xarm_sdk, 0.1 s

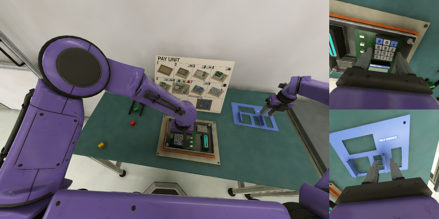R 545 -551 62, 0 0 -100, -15 -99 0, 33. L 384 -60 57, 1 -1 -100, 10 100 0, 65. Base. Camera 124 3 634, 59 3 -81, 5 -100 0
right.set_servo_cartesian([545.1, -551.0, 62.2, -179.7, 0.0, -8.7])
right.set_gripper_position(298)
left.set_servo_cartesian([384.1, -59.9, 56.7, -179.7, 0.3, 174.4])
left.set_gripper_position(586)
base.move(0.0, 0.0, 0.0)

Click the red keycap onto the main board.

right.set_servo_cartesian([544.8, -550.6, 62.6, -179.8, -0.1, -8.8])
left.set_servo_cartesian([392.9, -31.7, 91.6, -179.7, 0.3, 181.9])
left.set_gripper_position(582)
